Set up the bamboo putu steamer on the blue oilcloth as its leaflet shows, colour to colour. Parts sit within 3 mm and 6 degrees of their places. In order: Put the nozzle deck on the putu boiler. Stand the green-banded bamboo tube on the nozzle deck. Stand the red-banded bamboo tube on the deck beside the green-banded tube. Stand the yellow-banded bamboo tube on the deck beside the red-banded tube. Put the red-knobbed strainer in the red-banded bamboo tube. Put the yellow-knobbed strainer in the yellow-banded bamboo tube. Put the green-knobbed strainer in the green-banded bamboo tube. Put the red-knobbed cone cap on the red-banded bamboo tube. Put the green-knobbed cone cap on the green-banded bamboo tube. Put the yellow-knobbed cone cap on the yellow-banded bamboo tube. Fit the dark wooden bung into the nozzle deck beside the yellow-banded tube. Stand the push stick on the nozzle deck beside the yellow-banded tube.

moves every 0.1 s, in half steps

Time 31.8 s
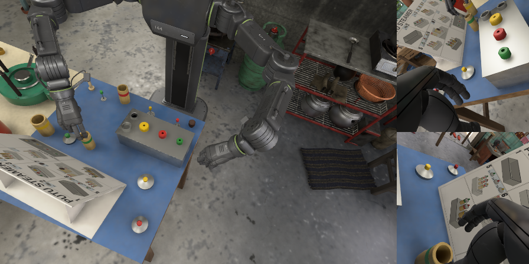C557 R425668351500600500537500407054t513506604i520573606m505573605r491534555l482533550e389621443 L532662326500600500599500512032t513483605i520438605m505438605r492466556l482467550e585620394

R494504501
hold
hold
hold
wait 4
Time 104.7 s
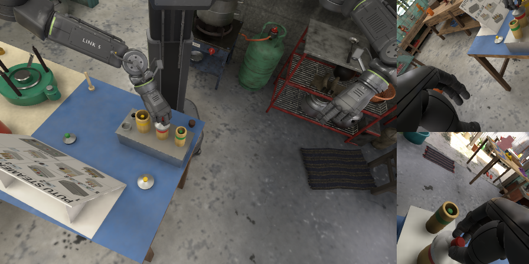C557 R491652356504600501568498427011t514527604i520550606m505550605r491535549l482535544e406575380 L606613343500600500580500560032t513483605i520438605m505438605r492466556l482467550e616570428

Rt500498500i500503500m500502500
Rt500497500i500503500m500503500
Rt500496500i499504500m500504500
Rt500498500i500504500m500504500r500500502l500499502
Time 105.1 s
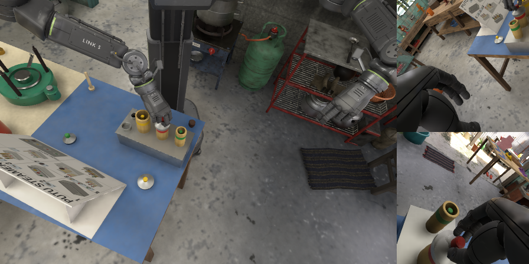C557 R491653356504600501568498427017t514524604i520554606m505553605r491535549l482535544e406576380 L606613343500600500580500560032t513483605i520438605m505438605r492466556l482467550e616570428

Rt499499500
R499496504r501498503
R498482503m501501500r501498503l500500501
R493466503t499499500i500501500r500499503l500500501
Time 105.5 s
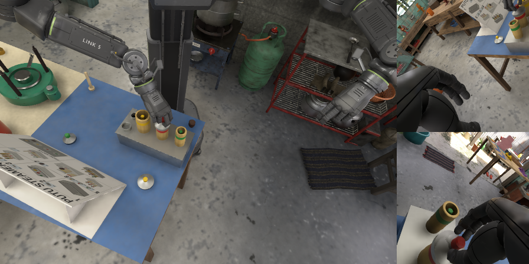C557 R491652356504600501568498427021t513523604i520556606m505556605r492533552l481534546e406575380 L606613343500600500580500560032t513483605i520438605m505438605r492466556l482467550e616570428

R470452501500502500500r500500504l501499503
R440452502499504502500t500498500i500501500m500502500l501499503
R406468503499508502500l500500501
R383492504499508502500t500498500i500502500m500502500l500500501
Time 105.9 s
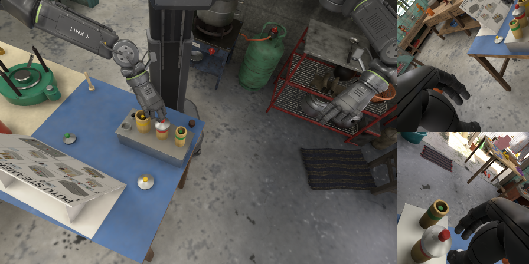C557 R484645356503600500567498425024t513521604i520557606m505558605r492533556l482533549e398571385 L606613343500600500580500560032t513483605i520438605m505438605r492466556l482467550e617570428

R368516504502508501500i500501500
R364530503502508501500t500498500i500502500m500501500e413526605 Le497500493
R364540503501508503500
R364544503499508502500m500501500
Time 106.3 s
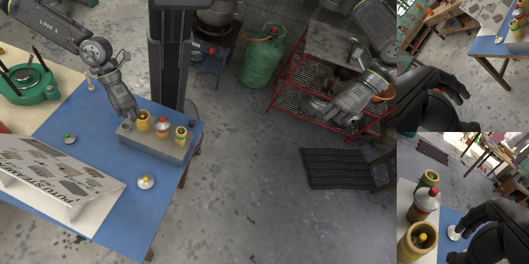C557 R464649357503600501563498423027t513519604i520559606m505559605r492533556l482533550e384574401 L606613343500600500580500560032t513483605i520438605m505438605r492466556l482467550e616570428

R364546503499506502500
R364546503499506502500t500499500i500501500m500501500
R364546503501506503500m500501500
R364546503501508503500t500498500i500502500m500502500
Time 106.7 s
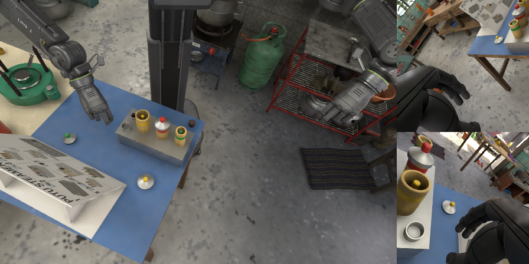C557 R443656357503600500561499421029t512519604i520560606m505560605r492533556l482533550e376576416 L606613343500600500580500560032t513483605i520438605m505438605r492466556l482467550e616570428

R367548502501508503500
R367550502499508502500t500498500m500502500
R370556502498508503500i500501500
R374562503498508503500
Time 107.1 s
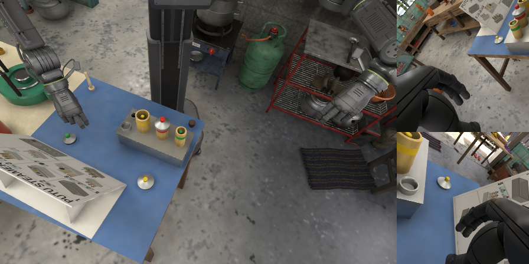C557 R422664357502600500557499418032t512517604i520562606m505562605r492533556l482533550e373577425 L606613343500600500580500560032t513483605i520438605m505438605r492466556l482467550e616570428

R392564501
R410566500499506502500
R432560499498504503500
R455554498498504503500
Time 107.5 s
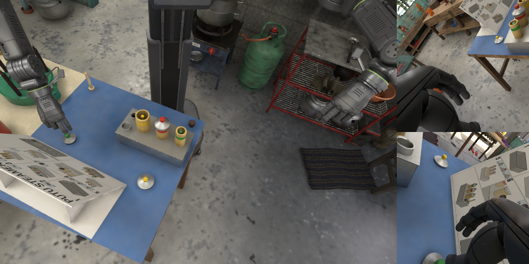C557 R407674357502600500555499417033t512517604i520562606m506563605r492533556l482533550e374577424 L606613343501600500580499560032t513483605i520438605m505438605r492466556l482467550e616570428

R474540499
R487524501499502502500
hold
hold
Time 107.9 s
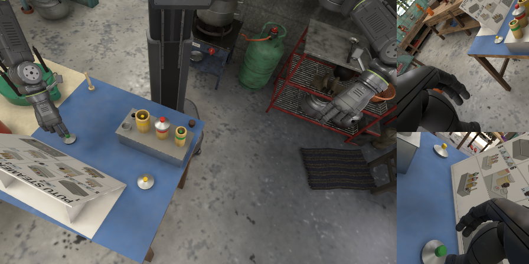C557 R404679357500600499554500416033t512517604i520562606m506563605r492533556l482533550e374579421 L606613343501600500580499560032t513483605i520438605m505438605r492466556l482467550e616570428

hold
hold
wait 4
R503498502
hold
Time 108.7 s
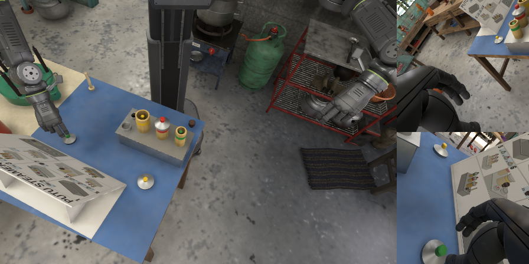C557 R404680357500600499554499416033t512517604i520562606m506563605r492533556l482533550e375579421 L606613343501600500580499560032t513483605i520438605m505438605r492466556l482467550e616570428

hold
hold
hold
R502514501
R502528501t500503500i500496500m500497500
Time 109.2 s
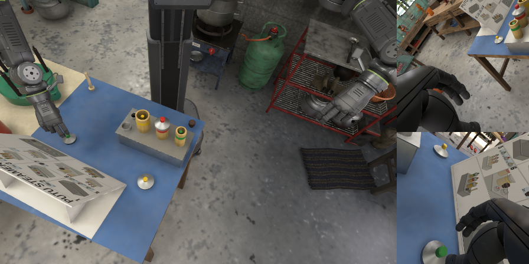C557 R404680357500600499554499416033t512517604i520562606m506563605r492533556l482533550e375579420 L606613343501600500580499560032t513483605i520438605m505438605r492466556l482467550e616570428

R500546500i500497500m500498500
R499554502t501507499i500496499m500497499r500500498l501500499
R499554504t500504500i500496500m500496500r500501500l501500500
R499546504i500497500m500498500
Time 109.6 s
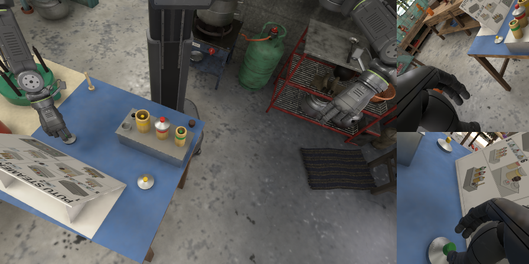C557 R405687356500600500554500416024t513522604i520558605m505559605r492534555l482533549e376585418 L606613342501600500580499560032t513483605i520438605m505438605r492466556l482467550e616570428

R499530504t500505499i500496499m500497499r500501498l500500499
Rt500499500i500499500m500499500r499500500l500500501
Rt500503499i500497499m500497499l499500500
Rt500499501i500500501m500499501r500499501l500500501
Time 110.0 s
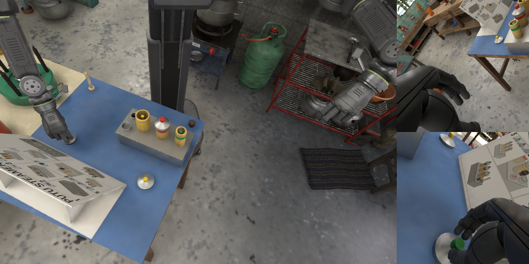C557 R404691357500600499554499416019t513524604i520555605m505557605r491534555l482533550e377588418 L606613343501600500580499560032t513483605i520438605m505438605r492466556l482467550e616570428

Rt500502500i500496500m500496500
Rt500502501m500496501
Rt500504500i500495500m500495500
Rt500504500i500495500m500495500
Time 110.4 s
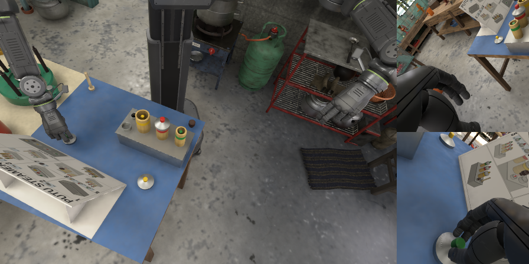C557 R404691357500600499554499416013t513526605i520551605m505552605r492533555l482533550e377589418 L606613343501600500580499560032t513483605i520438605m505438605r492466556l482467550e616570428

Rt500505500i500495500m500495500
Rt500499500i500494500m500499500
Rt500504499i499499499m500498499
Rt501509497i499498499m500496498r500501498l500500498
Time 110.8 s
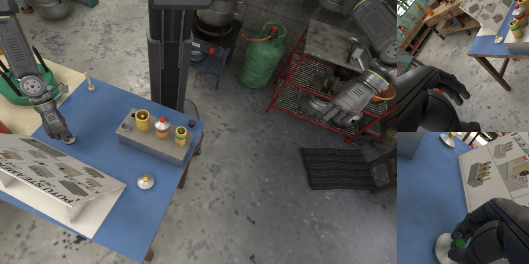C557 R404691357500600499554499416010t513525605i520547606m506550606r492533555l482533550e377588418 L606613343501600500580499560032t513483605i520438605m505438605r492466556l482467550e616570428

Ri499500499m500497499r500500497
R499496504t501506498
R501480503i500498499r500500498l501500498
R501462503t500505499m499497498r500501498
